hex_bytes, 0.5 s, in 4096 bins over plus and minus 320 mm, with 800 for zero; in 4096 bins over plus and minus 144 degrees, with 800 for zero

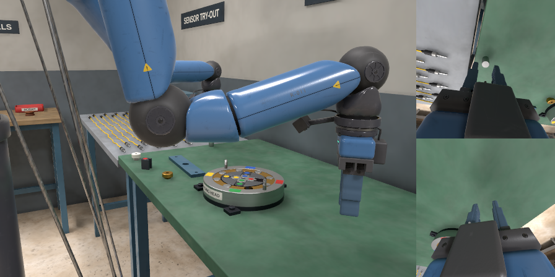R 241 241 548, 0 100 0, -31 0 -95, 31. L 12 267 1278, 0 100 0, 53 0 -85, 34. Base. Camera 1188, 0 23 97, 100 0 0

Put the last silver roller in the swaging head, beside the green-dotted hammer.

800800800800800800AA680280586E800800800A3A800800800
